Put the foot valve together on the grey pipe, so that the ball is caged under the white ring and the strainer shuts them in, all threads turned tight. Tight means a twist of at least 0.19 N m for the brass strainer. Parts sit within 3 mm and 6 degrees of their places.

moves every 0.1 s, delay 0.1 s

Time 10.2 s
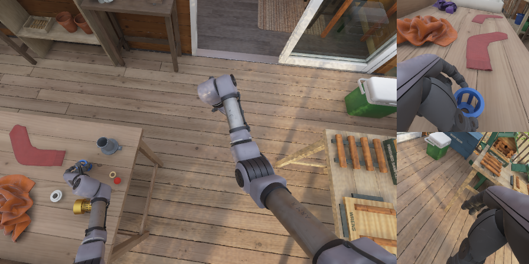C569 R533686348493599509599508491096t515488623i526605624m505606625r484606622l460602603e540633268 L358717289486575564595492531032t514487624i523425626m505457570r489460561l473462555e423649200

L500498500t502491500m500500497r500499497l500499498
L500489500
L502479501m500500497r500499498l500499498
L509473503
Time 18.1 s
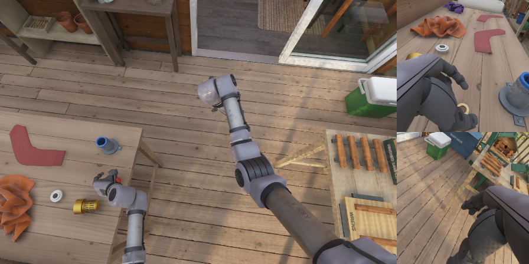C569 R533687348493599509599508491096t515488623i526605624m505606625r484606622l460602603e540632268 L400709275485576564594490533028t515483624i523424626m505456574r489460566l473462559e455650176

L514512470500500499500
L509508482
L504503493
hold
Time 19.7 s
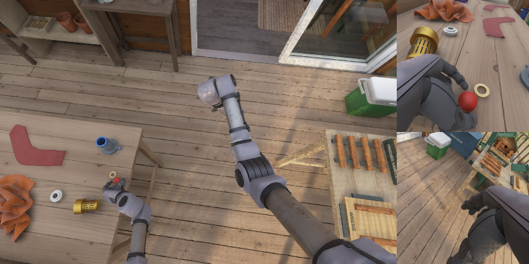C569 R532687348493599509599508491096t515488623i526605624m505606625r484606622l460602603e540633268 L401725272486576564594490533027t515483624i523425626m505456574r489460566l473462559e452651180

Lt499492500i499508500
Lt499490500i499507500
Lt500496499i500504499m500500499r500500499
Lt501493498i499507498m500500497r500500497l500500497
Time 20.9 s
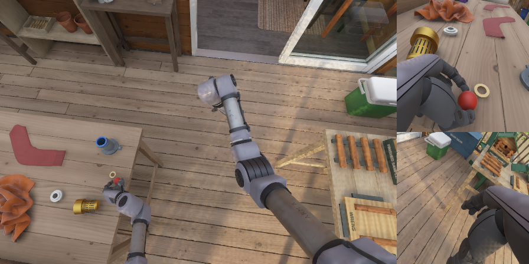C569 R533686348493599509599508491096t515488623i526605624m505606625r484606622l460602603e540633268 L400723272486576564594490533017t514476624i522432625m505456566r489460559l473461553e452651180

L495474514m500500497r500499498l500499498
L491477523
L486478534m500499498r500499499
L483478540
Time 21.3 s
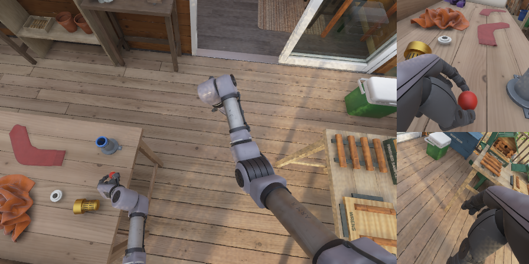C569 R533686348493599509599508491096t515488623i526605624m505606625r484606622l460602603e540633268 L397713281486576564594489533017t515476624i522432625m505456563r488458557l472460551e451652185

L481477545
L480477546
L481478545
L482479543
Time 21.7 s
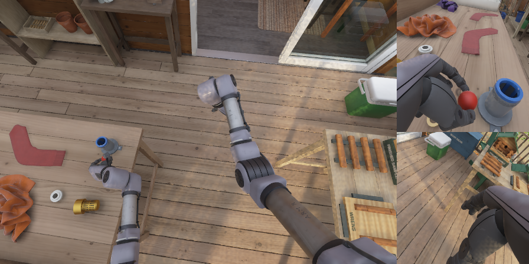C569 R532686348493599509599508491096t515488623i526605624m505606625r484606622l460602603e540633268 L389704299486576564594489533017t515476624i522432625m505455563r488458556l472460551e445653201

L483480540
L485484534
L489494524
L494504516
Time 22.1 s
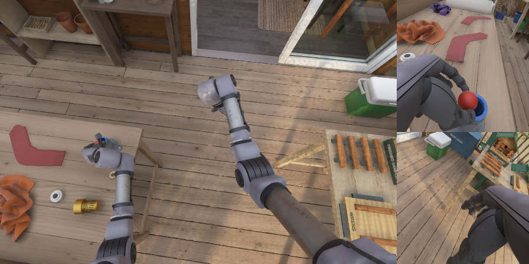C569 R532686348493599509599508491096t515488623i526605624m505606625r484606622l460602603e540633268 L383698314486576564594490533017t515476624i522432625m505455563r488458556l472460551e441651215

L497513508
L499517504
L500513501
L500505500
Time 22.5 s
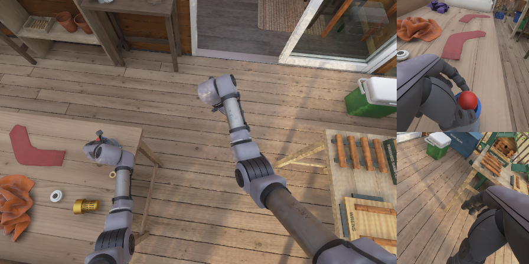C569 R533687348493599509599508491096t515488623i526605624m505606625r484606622l460602603e540633268 L382703316486576564594490533017t515476624i522432625m505455563r488458556l472460551e440650219

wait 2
Lt501494499i500505499r500499499
Lt500498500i500502500r500499500
L500499500500499500500t500501500i500499500r500501500
Lr500501501
Lt500501500i500499500
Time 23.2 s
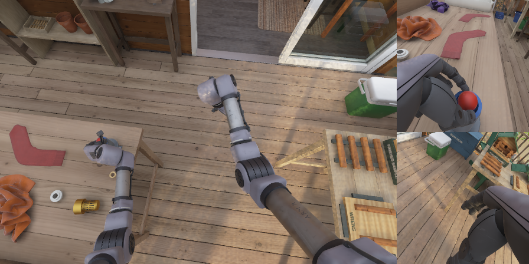C569 R533686348493599509599508491096t515488623i526605624m505606625r484606622l460602603e540633268 L382703316486576564594490534019t514477625i522431625m505455563r488458556l472460551e440650219

Lt500501500i500499500
Lt500503500i500497500
Lm500501503r500501502l500501502
Lm500501507r500501505l500501504
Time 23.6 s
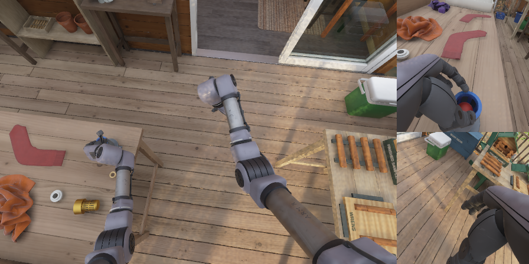C569 R533686348493599509599508491096t515488623i526605624m505606625r484606622l460602603e540633268 L382703316486576564594490534022t514479625i523429625m505455563r488458557l472460551e440650219

Lt501501500i500499500m500502507r500502506l500501505
Li500499500m500500506r500501506l500501505
L500499499m500500505l500501504
L501489493r500500503
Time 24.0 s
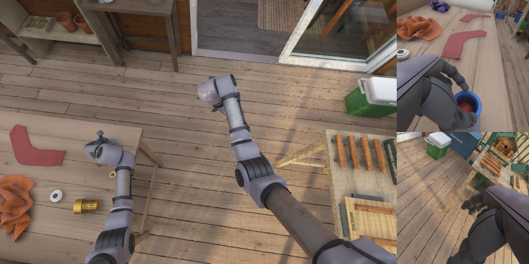C569 R533686348493599509599508491096t515488623i526605624m505606625r484606622l460602603e540633268 L382703316486576564594490534023t515480625i523427625m505457570r489460563l473462557e440650219

L501480486500501500500t500502500i500498500
L499478480t500505500i501495500
L495482476t500508500i501492500
L489492475499499500500t500510500i501490500
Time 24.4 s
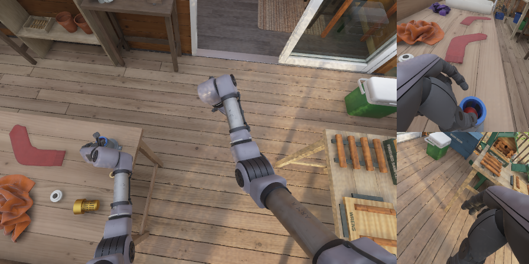C569 R533687348493599509599508491096t515488623i526605624m505606625r484606622l460602603e540633268 L382696310486576564594489533028t515483625i523424625m505457574r489460566l473462559e440652210

L483501473499498500500t500508500
L476509469499498500500
L472513464498498500500
L469515460498497500500
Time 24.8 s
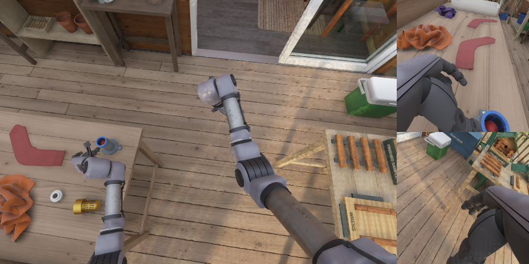C569 R533686348493599509599508491096t515488623i526605624m505606625r484606622l460602603e540633268 L374697298485577562593490535041t515492625i524415625m505457574r489460566l473462559e432651199

L469515460498497500500
L470515461498497500500
L470515461498497500500
L469515460498496500500
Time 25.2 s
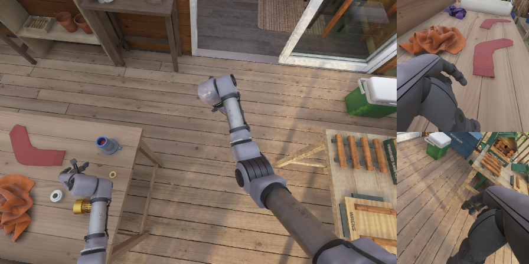C569 R533686348493599509599508491096t515488623i526605624m505606625r484606622l460602603e540632268 L361703281483578559592491539042t515493625i524415625m505457574r489460566l473462559e422648187

L468515459
L469515460499497500500
L469515460498497500500
L471514462498497500500
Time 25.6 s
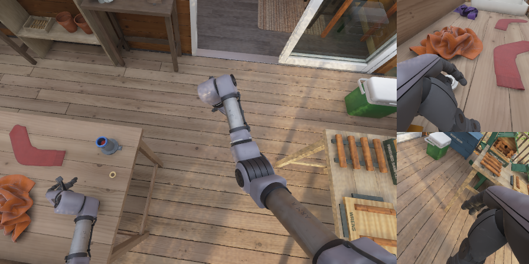C569 R532686348493599509599508491096t515488623i526605624m505606625r484606622l460602603e540633268 L350709266480579558590491543042t515493625i524415625m505457574r489460566l473462559e415644180

L472513464498497500500
L478510471
L484508479499498500500
L492505489
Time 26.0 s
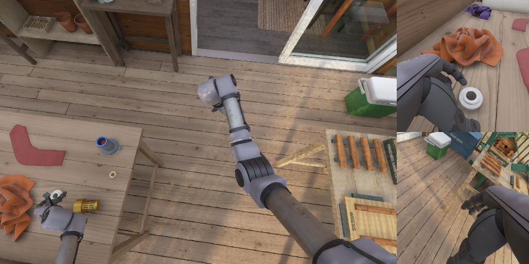C569 R532686348493599509599508491096t515488623i526605624m505606625r484606622l460602603e540632268 L338714251478581555588492546042t515493625i524415625m505457574r489460566l473462559e408639174

hold
L500500500
hold
L499501501
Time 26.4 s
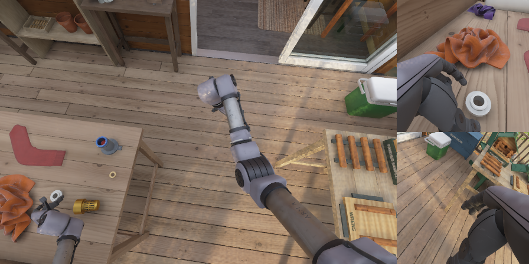C569 R533686348493599509599508491096t515488623i526605624m505606625r484606622l460602603e540633268 L336715249478581554588492547042t515493625i524415625m505457574r489460566l473462559e408638174

L494508504
L489515507
L488518509
L491517509
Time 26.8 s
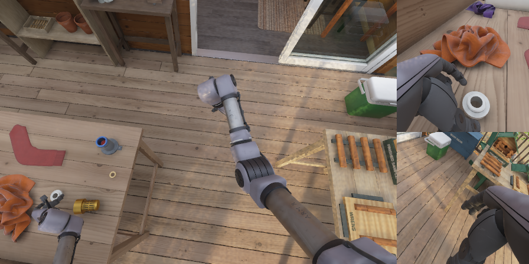C569 R532686348493599509599508491096t515488623i526605624m505606625r484606622l460602603e540633268 L332720251478581554588492547042t515493625i524415625m505457574r489460566l473462559e408641181

L494517508
L495516508
L498509505
hold
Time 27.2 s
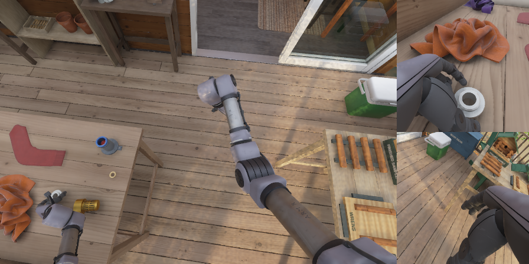C569 R533686348493599509599508491096t515488623i526605624m505606625r484606622l460602603e540633268 L330726255478581554588492547042t515493625i524415625m505457574r489460566l473462559e410643190

L500500499
Lt500499500i500502500
Lt500495500i499506500
Lt500492500i499509500
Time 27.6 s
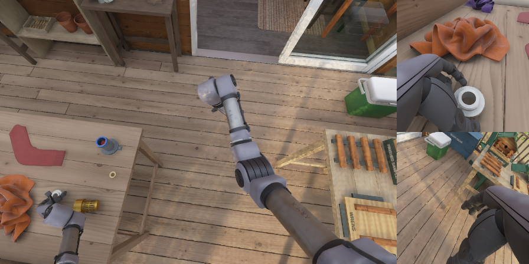C569 R533686348493599509599508491096t515488623i526605624m505606625r484606622l460602603e540633268 L331726254478581554588492547039t515491625i524417625m505457574r489460566l473462559e410643190

Lt500490500i499510500
Lt500491500i500505500
Lt500502500i500501500
Lt501498499i500506499m500500499r500500498l500500499
Lt501495499i499509499m500500497r500500497l500500497
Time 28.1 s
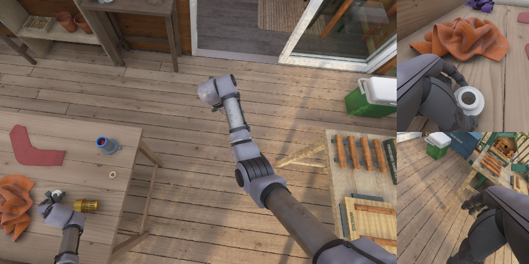C569 R533686348493599509599508491096t515488623i526605624m505606625r484606622l460602603e540633268 L330726254478581554588492547032t515487625i523422626m505457574r489460566l473462559e410643190

hold
Lt500490499i499509499m500500497r500500497
Lt501490499m500500497r500500497l500500498
Lm500500497l500500498
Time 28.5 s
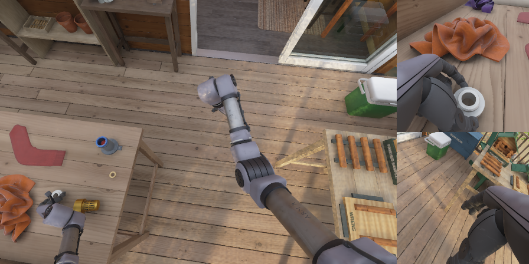C569 R533686348493599509599508491096t515488623i526605624m505606625r484606622l460602603e540633268 L330726254478581554588493547031t514487624i523425626m505457570r489460562l473462556e410643190

Lm500500497r500500497l500500498
L500498501m500500497l500499498
L501487502m500500497r500499497l500499498
L503476505
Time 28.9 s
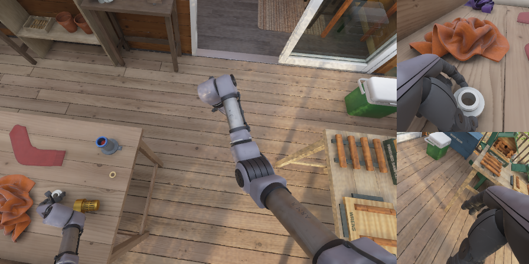C569 R533686348493599509599508491096t515488623i526605624m505606625r484606622l460602603e540633268 L331724255478581554588492547031t514486624i523424626m505457566r489460558l473462553e409643189

L510473511m500499497r500499498l500499498
L518476521
L526478530
L531477537m500499499r500498499l500499499
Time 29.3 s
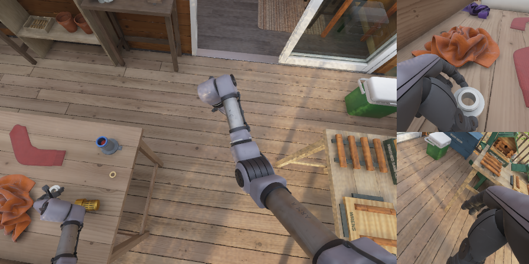C569 R533686348493599509599508491096t515488623i526605624m505606625r484606622l460602603e540632268 L337714262478581554588493547031t514486624i523424626m505456563r488459557l472461551e410643185

L533477540
L533477540
L533479540
L534481541
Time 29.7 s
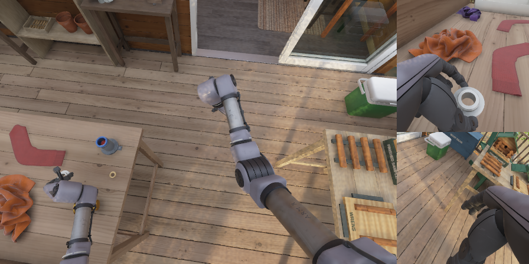C569 R532687348493599509599508491096t515488623i526605624m505606625r484606622l460602603e540633268 L351705279478581554588493547032t514486624i523424626m505455562r488457556l472460550e418647193

L535484543
L535487542
L535491542
L535493543
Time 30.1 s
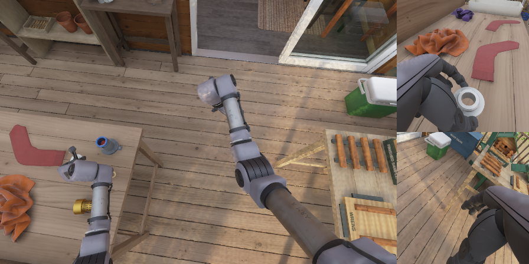C569 R533686348493599509599508491096t515488623i526605624m505606625r484606622l460602603e540633268 L364699294478581554588493547032t514486624i523424626m505455562r488457556l472460550e427650203

L535495542
L533496539
L526498531
L520501524
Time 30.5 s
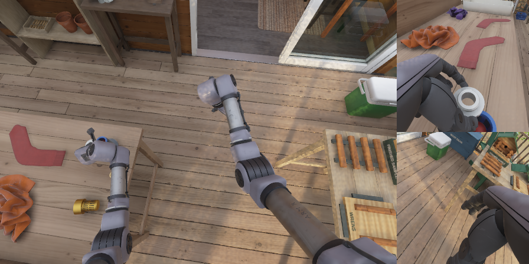C569 R533686348493599509599508491096t515488623i526605624m505606625r484606622l460602603e540633268 L379697312478581554588493547032t514486624i523424626m505455562r488457556l472460550e440649222

L511509514
L506514506
L502512501
hold
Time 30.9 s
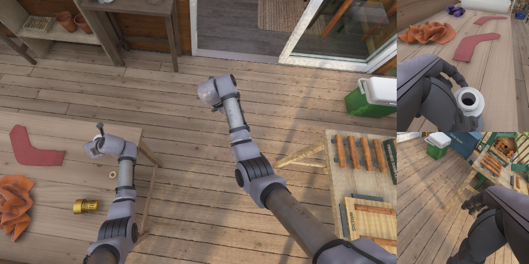C569 R533687348493599509599508491096t515488623i526605624m505606625r484606622l460602603e540633268 L382701316478581554588493547032t514486624i523424626m505455562r488457556l472460550e442648227

hold
hold
hold
L499502500
L499505500
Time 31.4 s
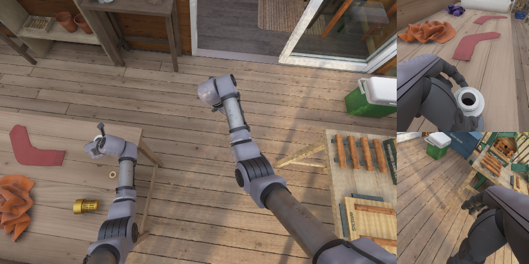C569 R533686348493599509599508491096t515488623i526605624m505606625r484606622l460602603e540633268 L382702316478581554588492547032t514486624i523424626m505455562r488457556l472460550e442648227

L499506500
L499506500t503491499i499510498
L499505500
L500505500
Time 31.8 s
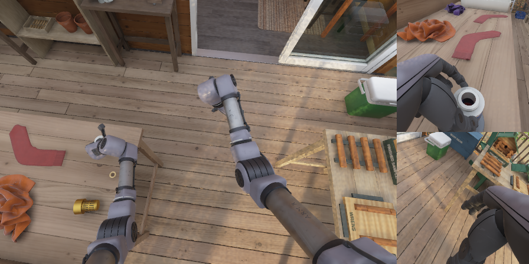C569 R533686348493599509599508491096t515488623i526605624m505606625r484606622l460602603e540633268 L382704316478581554588493547032t515487624i523425626m505455562r488457556l472460550e442647227

L500504500
L500503500
hold
Lt500491500i499508499
L500500500
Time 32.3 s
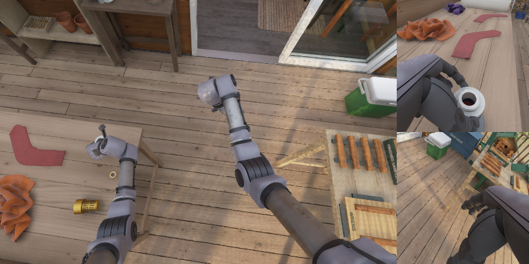C569 R533687348493599509599508491096t515488623i526605624m505606625r484606622l460602603e540633268 L382705316478581554588493547032t516487624i523425625m505455562r488457556l472460550e441647228

hold
Lt500489499
hold
hold
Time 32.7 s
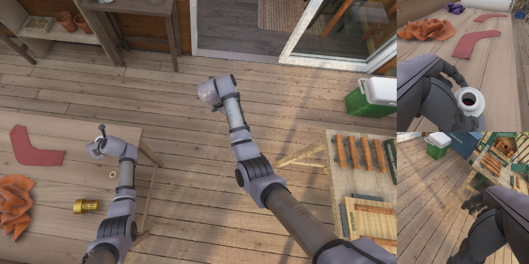C569 R533686348493599509599508491096t515488623i526605624m505606625r484606622l460602603e540633268 L382705316478581554588492547032t515487624i523425625m505455562r488457556l472460550e441647228

Lt501491499
L501501499t501495500i500505500
Lt500499500i500501500
Lt500501500i500499500
hold
L500500500t500501500i500499500
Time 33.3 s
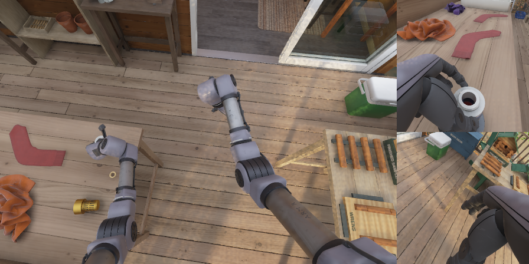C569 R533686348493599509599508491096t515488623i526605624m505606625r484606622l460602603e540633268 L382705316478581554588493547034t515488624i523423626m505455562r488457556l472460550e441647228

Lt500501500i500499500
Lt500505500i500496500
Li501494500m500501505r500502504l500502504
Lt500502500m500502507r500503506l500501504
L501492497t500499500m500501508r500502507l500501504
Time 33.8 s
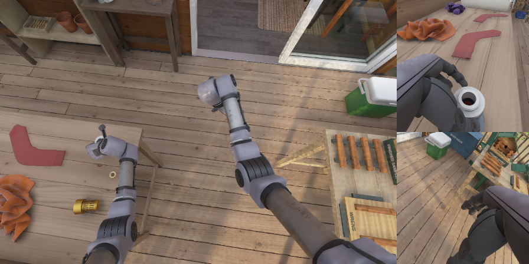C569 R533686348493599509599508491096t515488623i526605624m505606625r484606622l460602603e540633268 L382705316478581554588492547041t515492624i524417626m505456567r488459559l473461553e441647228

L503481491t500499500i500501500m500500508r500501507l500501506
L504475484499501501500i500501500m500500505
L503477478498502502500t500495500i500505500m500500502r500500502l500501503
L503485476494506504500t500499500i500501500m500500501r500500501l500500501
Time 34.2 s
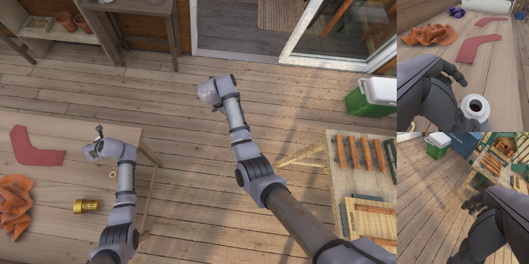C569 R533686348493599509599508491096t515488623i526605624m505606625r484606622l460602603e540633268 L383697311478581554588494546039t515491624i524418626m505456574r489460566l473462559e443649222

L503495475490512506500i500501500
L503503473485517509500t499500500i500499500
L504506469482521512500t500499500i500499500
L504507468480523513500
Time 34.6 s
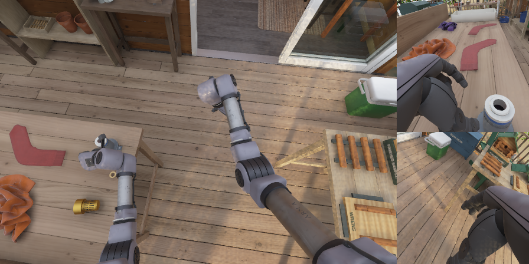C569 R532686348493599509599508491096t515488623i526605624m505606625r484606622l460602603e540633268 L385696298478588542596512525036t515489625i524419626m505456575r489460566l473462559e444652207

L505508467480523514500
L504508467480523514500
L505508467480524513500
L505508467480524513500
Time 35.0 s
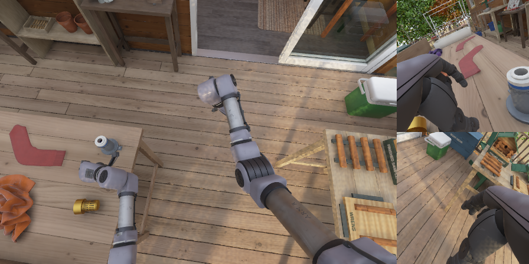C569 R533686348493599509599508491096t515488623i526605624m505606625r484606622l460602603e540632268 L386699284471593523593533485036t515489624i524419626m505456575r489460566l473462559e445653191

L505509467479524513500
L506509467480523513500
L506508467480523513500
L506509465479524514500
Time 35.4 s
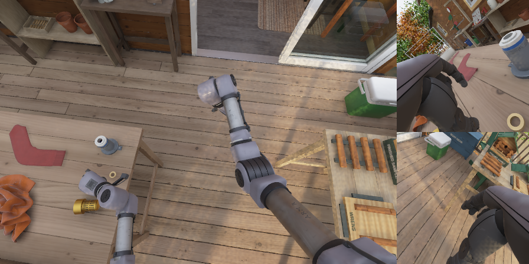C569 R533686348493599509599508491096t515488623i526605624m505606625r484606622l460602603e540632268 L388703269458591507574538445036t515489624i524419626m505456575r489460566l473462559e445650175

L505509466480523513500
L505510467480523512500
L505510467480523513500
L506509467481522512500
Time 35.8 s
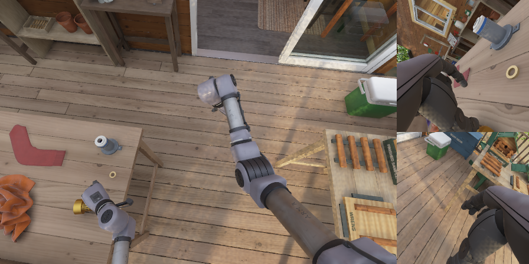C569 R532686348493599509599508491096t515488623i526605624m505606625r484606622l460602603e540632268 L390706255442582498543529414036t515489624i524419626m505456575r489460566l473462559e443645161

L505509468482521511500
L504507474485518510500
L503506480488514508500
L502504487493508504500
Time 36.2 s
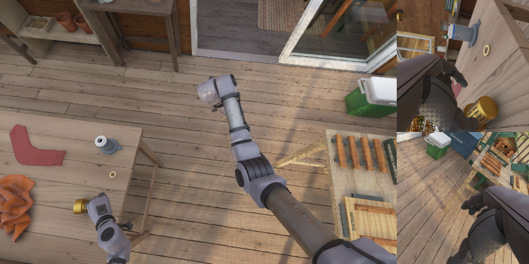C569 R532687348493599509599508491096t515488623i526605624m505606625r484606622l460602603e540632268 L391709244430571498515512402036t515489624i524419626m505456575r489460566l473462559e440639151

L501502495497503501500
hold
hold
L498501501
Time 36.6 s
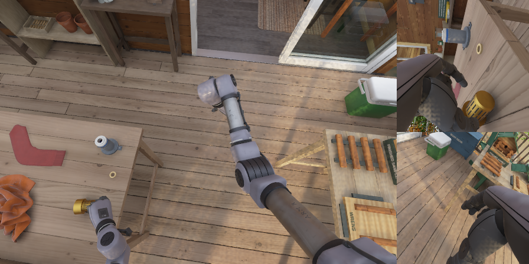C569 R533686348493599509599508491096t515488623i526605624m505606625r484606622l460602603e540632268 L392709242429571498512509401036t515489624i524419626m505456575r489460566l473462559e440638150

L490508504500498500500
L482516509500496500500
L479519510500496500500
L480519507500497500500
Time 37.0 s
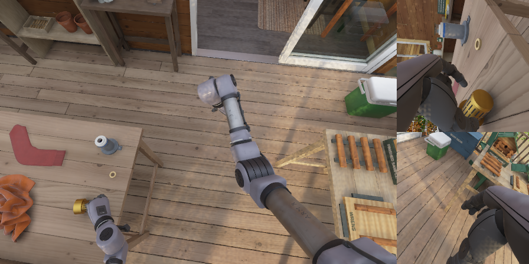C569 R532686348493599509599508491096t515488623i526605624m505606625r484606622l460602603e540633268 L386715245429571495516509402036t515489624i524419626m505456575r489460566l473462559e436641156

L483519503
L486517501500499500500
L492510500
hold
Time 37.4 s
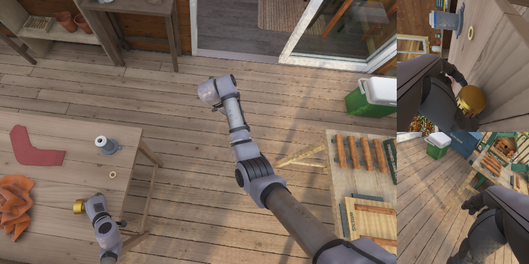C569 R533686348493599509599508491096t515488623i526605624m505606625r484606622l460602603e540633268 L380721246429570494518509402036t515489624i524419626m505456575r489460566l473462559e432643160

L500500500
Lt500499500i500502500
Lt500496500i499505500
Lt500492500i499508500
Lt500490500i499510500
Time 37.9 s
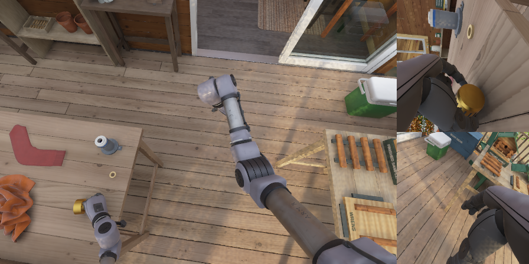C569 R533686348493599509599508491096t515488623i526605624m505606625r484606622l460602603e540633268 L380721246429570494518509402030t515485625i523423626m505456575r489460566l473462559e432643160

Lt500490500i499505500
Lt501497499i500506499m500500499r500500499
Lt501491498i499512497m500500497r500500497l500500498
Lt502485497i499518495
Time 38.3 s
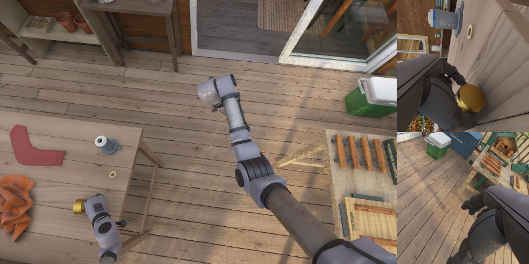C569 R533686348493599509599508491096t515488623i526605624m505606625r484606622l460602603e540633268 L380721246429571494518509402028t515484624i523426626m505456573r489460565l473462559e432643160

Li499516496m500500497r500500497l500500497
Lt502481496i499517496m500500497r500500497
Lm500500497l500500498
Lm500500497r500500497l500500498
